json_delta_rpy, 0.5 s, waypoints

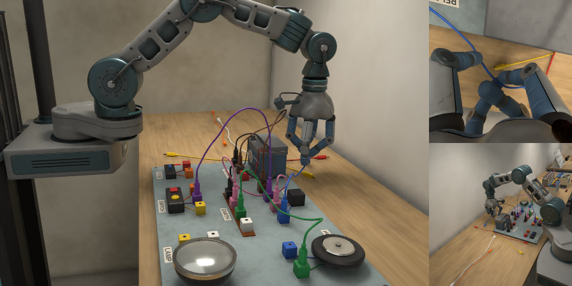R 640 -176 920, 0 -1 -100, 53 85 -1, 10, tips 0 -52 158, 7 0 151, 0 -23 109, -7 0 152. Base. Camera 250 -1026 1247, 16 93 -32, 99 -17 1

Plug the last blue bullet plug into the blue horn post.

{"arm": {"position": {"x": -5.2, "y": -8.8, "z": -24.0}, "rotation": {"roll": 0.0, "pitch": -0.1, "yaw": 0.0}, "thumb": {"thumb_x": 0.0, "thumb_y": -0.2, "thumb_z": 0.0}, "index": {"index_x": -15.2, "index_y": 0.0, "index_z": -10.2}, "middle": {"middle_x": 0.0, "middle_y": -0.2, "middle_z": 0.5}, "ring": {"ring_x": 15.4, "ring_y": 0.0, "ring_z": -10.3}}}
